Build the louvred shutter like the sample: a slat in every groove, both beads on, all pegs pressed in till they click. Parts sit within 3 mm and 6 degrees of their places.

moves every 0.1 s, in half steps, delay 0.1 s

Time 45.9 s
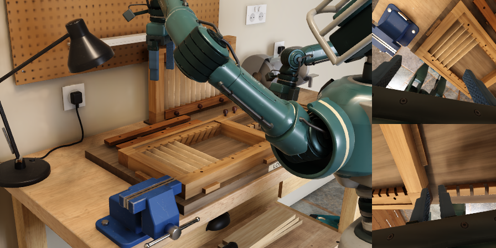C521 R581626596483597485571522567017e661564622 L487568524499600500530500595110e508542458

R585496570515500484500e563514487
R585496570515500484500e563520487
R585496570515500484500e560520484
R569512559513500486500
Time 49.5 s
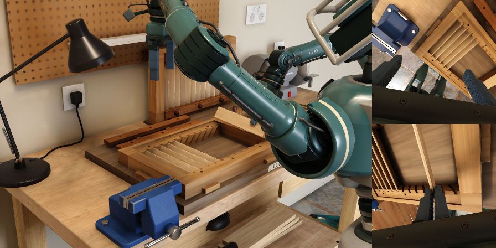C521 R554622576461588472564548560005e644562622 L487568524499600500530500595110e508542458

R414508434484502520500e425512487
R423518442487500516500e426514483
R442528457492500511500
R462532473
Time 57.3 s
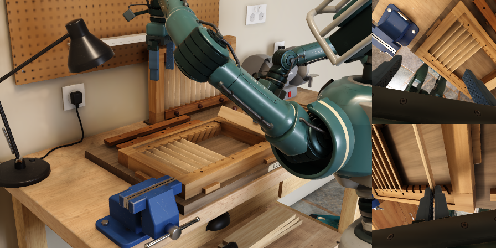C521 R557621579460587470564550559005e651563622 L487568524499600500530500595110e508542458

R414510434484502520500
R423518440487502516500
R442526457494500511500
R462530473
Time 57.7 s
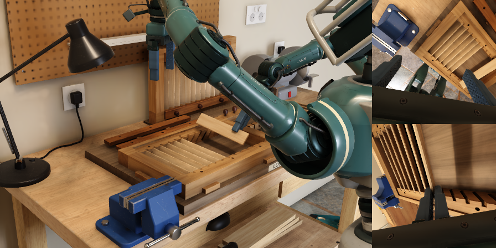C521 R539624565450578462557563553005e634565621 L487568524499600500530500595110e508542458

R482522487
hold
R500502500
hold
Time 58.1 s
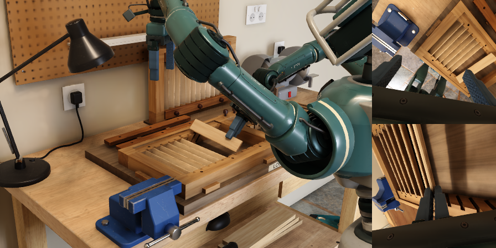C521 R536628563448577462556564553005e627566620 L487568524499600500530500595110e508542458

R498502500
R494508497
R491514492
R493512491
R499508492
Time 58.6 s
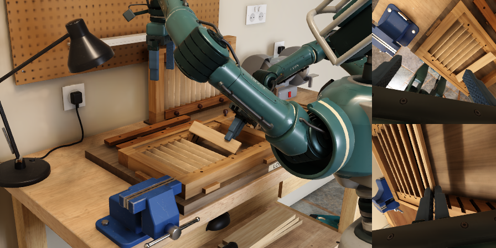C521 R534630562448577462556564553005e625566619 L487568524499600500530500595110e508542458

R503504494498498500500
R503502496496496497500
R498502498495494495500
R497506495495494493500
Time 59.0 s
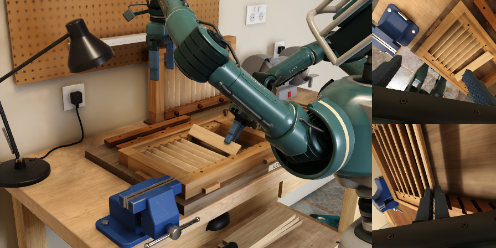C521 R534631560450577460556564553005e624568619 L487568524499600500530500595110e508542458

R490518490497496495500e480512497
R480530484e471508491
R480530484
R484524489
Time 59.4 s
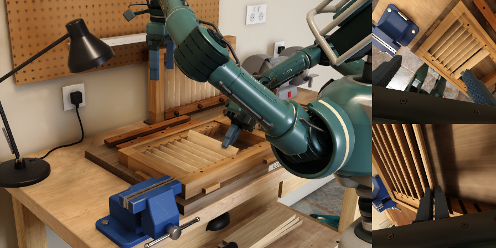C521 R532635558453577457556564553005e620571619 L487568524499600500530500595110e508542458

R491512494
hold
hold
R500500502500500500512
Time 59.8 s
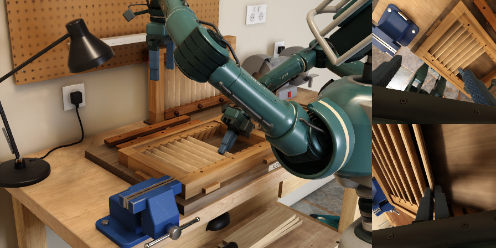C521 R530638557453577457556563553005e617573618 L487568524499600500530500595110e508542458

hold
R500500500
hold
R502496500
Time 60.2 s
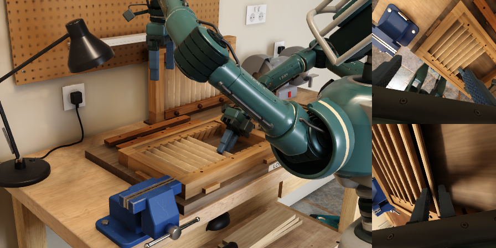C521 R530638557453577457556563553017e617573618 L487568524499600500530500595110e508542458

R512480510
R526464525
R546460540503500496500
R562468553508500491500
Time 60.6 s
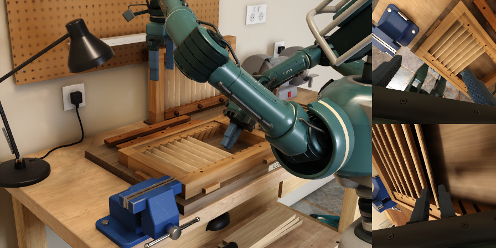C521 R534632561454578457556563553017e622571619 L487568524499600500530500595110e508542458

R573480561510500490500e576478515
R582492565513500486500
R586496566515500484500
R584498565515500484500
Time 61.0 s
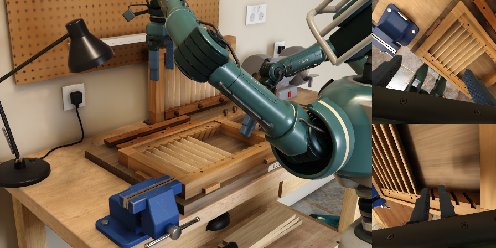C521 R551628574461585464562553558017e638567623 L487568524499600500530500595110e508542458

R584498567513500484500e575492501
R586498568513500482500
R586498568515500482500
R583498569515500484500
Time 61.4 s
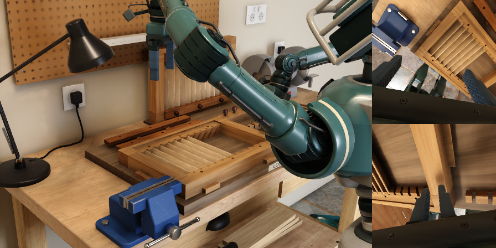C521 R570628589471592473567539563017e656566624 L487568524499600500530500595110e508542458

R585496570515500484500e569506488
R586496568515500482500e566504485
R584496567515500482500e561514486
R583496569515500484500e562518484
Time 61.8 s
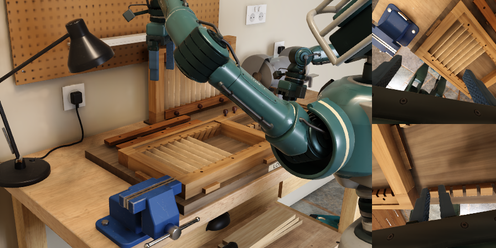C521 R588626604482597484571524566017e672568621 L487568524499600500530500595110e508542458

R585498572515500484500e558520482
R585496572515500482500e556520481
R585496570515500482500
R580500567515500484500
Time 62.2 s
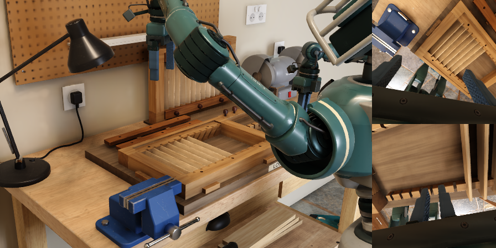C521 R607625619493600494573509568017e685573617 L487568524499600500530500595110e508542458

R557524546510500490500
R530548526507500493500
R512550512
R503534505
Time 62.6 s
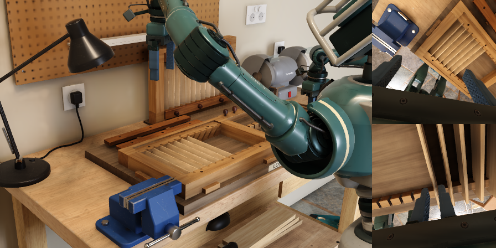C521 R618632627500600501574499568017e692579614 L487568524499600500530500595110e508542458

R500518500
hold
hold
hold
R500500502500500500483
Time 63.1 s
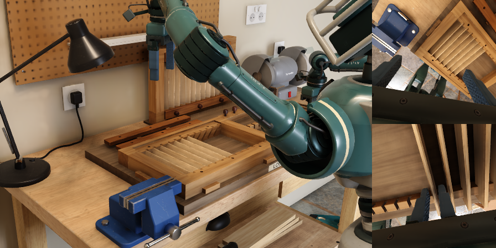C521 R618635628500600501574499568017e692580614 L487568524499600500530500595110e508542458

hold
R500500500
hold
hold
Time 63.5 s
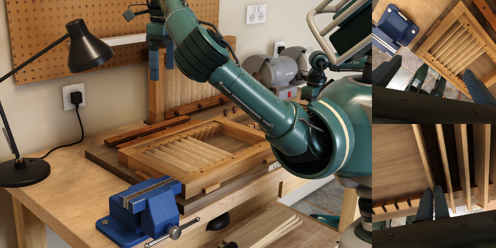C521 R618635628500600501573499568005e692580615 L487568524499600500530500595110e508542458

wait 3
R500472500
R496444497
R482430487497500504500
R464434471492500509500
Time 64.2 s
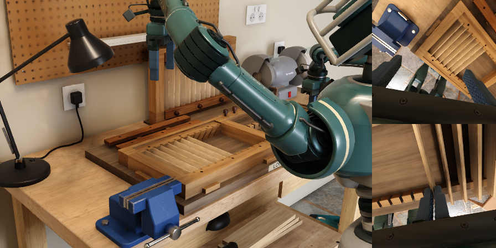C521 R617627627500600501574500568005e692579614 L487568524499600500530500595110e508542458

R440460451489500514500
R418490435487502518500e459470515
R409504429484502520500e451468516
R409504429482500521500
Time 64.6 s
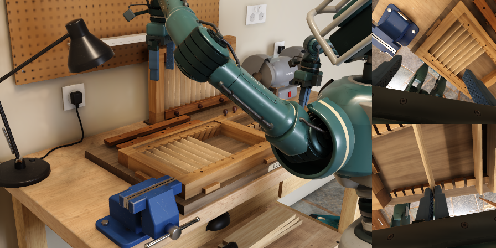C521 R602620615489599493573513567005e685573617 L487568524499600500530500595110e508542458

R409504427482500521500
R409504427484502522500
R407502427484502522500e439484514
R407502429484500522500e437488513
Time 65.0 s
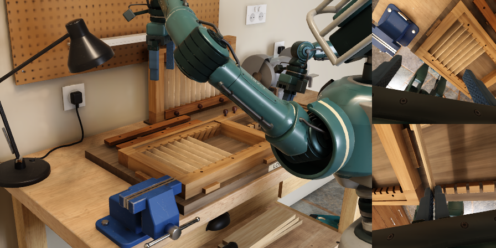C521 R582621600474595481570532564005e673568621 L487568524499600500530500595110e508542458

R408502431484500522500e433490511
R408502431484502524500e432494508
R407502429484502524500e426498505
R409502429484502522500
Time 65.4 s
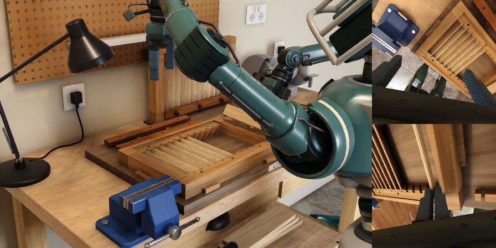C521 R562622584459586470563550559005e658566623 L487568524499600500530500595110e508542458

R414508434487502518500
R423516442489500516500
R442528457492500511500e440510496
R464532473e456504494
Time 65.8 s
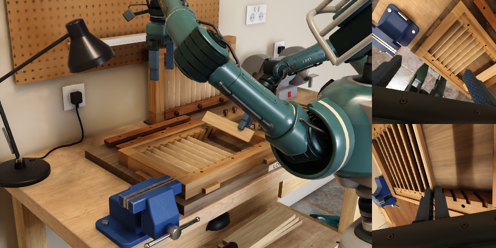C521 R544624570450578462557563553005e640567623 L487568524499600500530500595110e508542458

R482520489e476502496
R494508497e494500499
hold
hold
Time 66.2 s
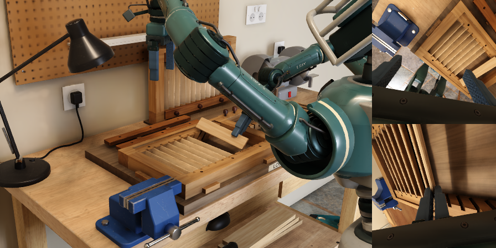C521 R541628568449577462556564553005e634568622 L487568524499600500530500595110e508542458

R496508497
R491514492
R493514491
R499508492
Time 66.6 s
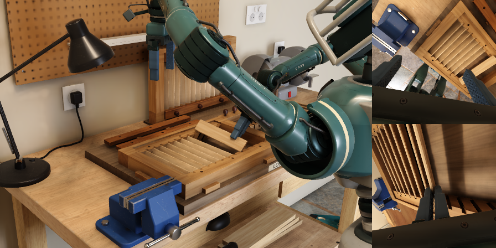C521 R539630566449577462556564553005e632568622 L487568524499600500530500595110e508542458

R503504494500498500500
R503502496498496498500
R498504498495494495500
R497506495495492495500
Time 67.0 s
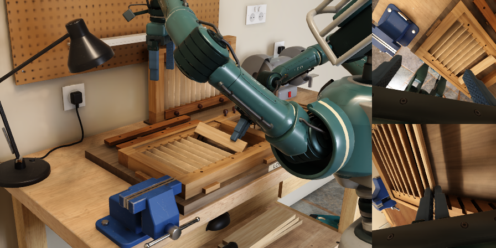C521 R540631565450577460556564553005e631569622 L487568524499600500530500595110e508542458

R490518490496494497500
R480530484498498498500
R480530484
R484524487
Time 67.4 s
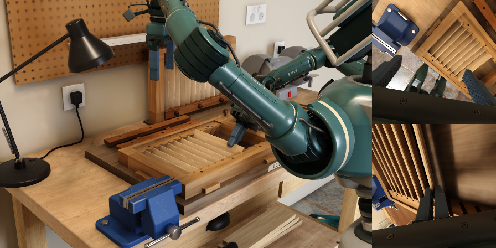C521 R537635563454577456556564553005e627573622 L487568524499600500530500595110e508542458

hold
hold
R500500500
hold
R500500500
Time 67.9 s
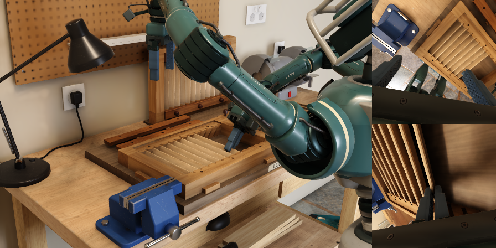C521 R535638562453577457556564553005e624574621 L487568524499600500530500595110e508542458

hold
R500500500500500500512
hold
hold
hold
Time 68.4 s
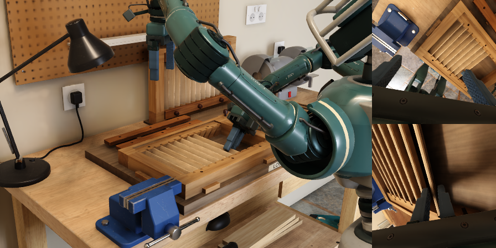C521 R535638562453577457556564553017e624574621 L487568524499600500530500595110e508542458

R507490507
R517470517
R535460532502500498500e549480511
R555462548505500495500e567476512
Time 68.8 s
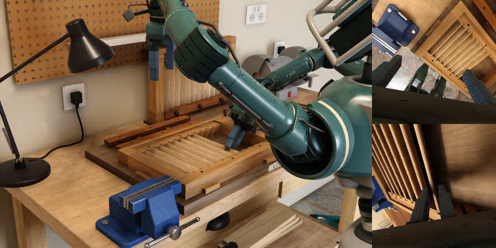C521 R537635563453577457556564553017e627573622 L487568524499600500530500595110e508542458

R569472557508500491500
R578486562512500488500
R582494565513500484500
R584498567513500484500e579494502
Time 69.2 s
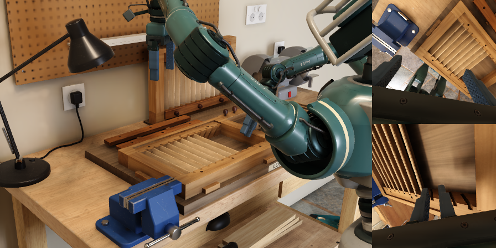C521 R551629576458582462560557557017e643570624 L487568524499600500530500595110e508542458

R586498568515500484500e576490495
R586498568515500484500
R584498567515500482500
R584498567515500482500
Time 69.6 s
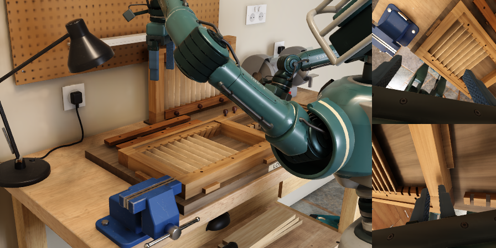C521 R570628590468590471566544562017e661569624 L487568524499600500530500595110e508542458

R586496568515500482500e566506485
R585496570515500484500e564508483
R583496569515500484500e560514482
R585498570515500482500e558518482
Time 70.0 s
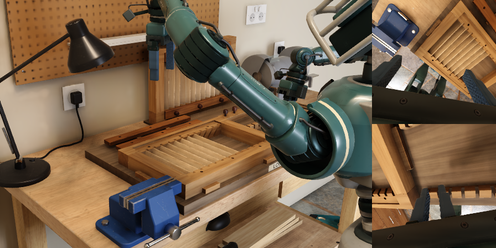C521 R589627605479596481570529565017e676571621 L487568524499600500530500595110e508542458

R585496570515500482500e554522481
R585496570515500482500e550522480
R585496570515500482500
R585496572515500484500
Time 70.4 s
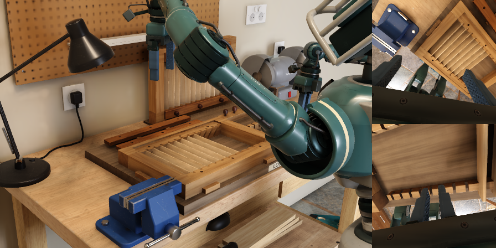C521 R608626620490599491573513567017e688576616 L487568524499600500530500595110e508542458

R569512559513500486500
R542538536510500492500
R519550518505500495500
R507542507
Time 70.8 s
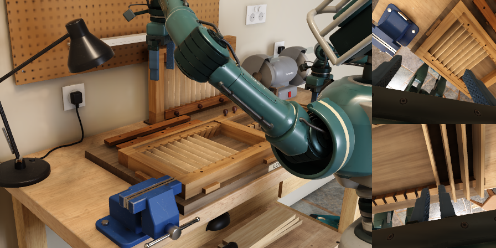C521 R622629632499600500573501568017e695582613 L487568524499600500530500595110e508542458

R502526502
hold
R500502500
hold
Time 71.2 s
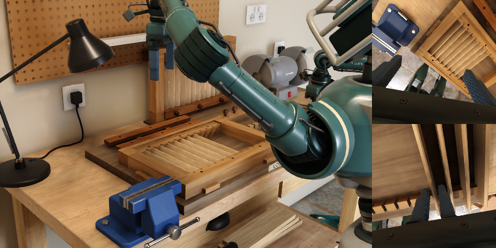C521 R623635632500600500573499568017e696584612 L487568524499600500530500595110e508542458

hold
R500500500500500500483
hold
hold
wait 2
